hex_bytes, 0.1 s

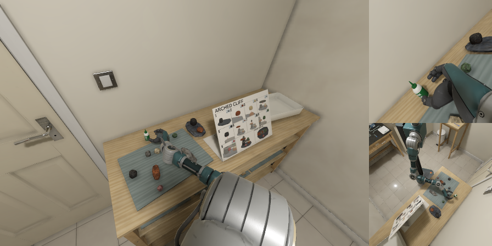R -189 617 580, -83 37 41, 44 0 90, 47, tips 15 16 124, 24 78 125, 6 78 125, -10 40 66, -22 39 60. Base. Head -57 41. Camera 672, 0 66 75, 100 0 0

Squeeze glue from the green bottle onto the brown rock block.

8058038AD8008008008A48018288008007E28008007ED800800800800800800800800800800800800
